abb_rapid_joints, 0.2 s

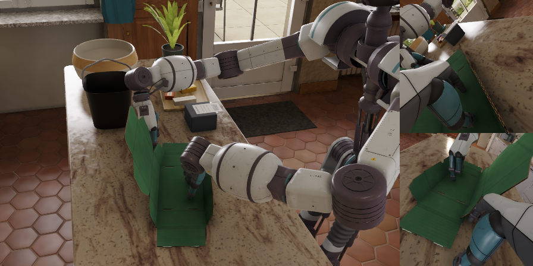R joints 58 41 -45 77 89 -86 -47, 689 -255 32, -22 -4 -97, 26 96 -10, 60, tips 21 3 153, 21 112 154, 9 54 93. L joints 81 39 -90 94 105 -53 -63, 632 28 23, 15 -4 -99, 26 97 0, 33, tips 20 -23 153, 21 -99 154, 9 -54 91. Torso joints 569. Base. Camera 947 1042 938, -27 -79 -55, -95 30 3
T_ROB_R: MoveAbsJ [57.6,40.7,-45.3,77.1,89.2,-85.9,-46.7], vmax, fine, tool0;
T_ROB_R: g_MoveTo 60.2;
T_ROB_R: Set_thumb [20.9,2.6,153.3];
T_ROB_R: Set_index [21.3,112.4,154.1];
T_ROB_R: Set_middle [8.7,54.1,92.8];
T_ROB_L: MoveAbsJ [80.5,39.1,-89.8,94.3,104.7,-52.5,-63.3], vmax, fine, tool0;
T_ROB_L: g_MoveTo 33.1;
T_ROB_L: Set_thumb [20.4,-23.0,152.6];
T_ROB_L: Set_index [20.8,-98.8,154.4];
T_ROB_L: Set_middle [8.7,-54.2,91.0];
Set_torso [568.8];
Set_base [0.0,0.0,0.0];

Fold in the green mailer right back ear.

T_ROB_R: MoveAbsJ [55.1,42.9,-44.1,82.8,89.0,-83.3,-44.6], vmax, fine, tool0;
T_ROB_R: g_MoveTo 60.4;
T_ROB_R: Set_thumb [21.0,2.6,153.3];
T_ROB_R: Set_index [21.5,112.9,154.0];
T_ROB_R: Set_middle [8.7,54.4,92.5];
T_ROB_L: MoveAbsJ [80.0,38.8,-90.3,93.2,104.1,-52.4,-63.9], vmax, fine, tool0;
T_ROB_L: g_MoveTo 36.5;
T_ROB_L: Set_thumb [21.2,-19.1,153.4];
T_ROB_L: Set_index [21.7,-97.1,154.8];
T_ROB_L: Set_middle [8.8,-54.3,90.4];
Set_torso [567.1];
Set_base [-0.2,0.0,0.0];
